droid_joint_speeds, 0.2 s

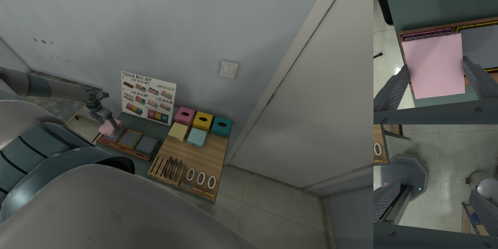R joints 105 69 -70 139 -60 107 -105, 351 -328 551, 0 0 -100, 0 -100 0, 128. L joints 7 91 -57 87 95 -41 5, 310 725 105, 0 0 -100, 19 -98 0, 92. Torso joints 922. Base. Camera 116 39 838, 50 30 -81, 52 -86 0

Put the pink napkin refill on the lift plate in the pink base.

[0.00, 0.00, 0.00, 0.00, 0.00, 0.00, 0.00, 0.00, -0.02, -0.03, -0.01, -0.08, 0.06, 0.02, -0.10, 0.30, 0.000, 0.000, 0.000, 0.00]
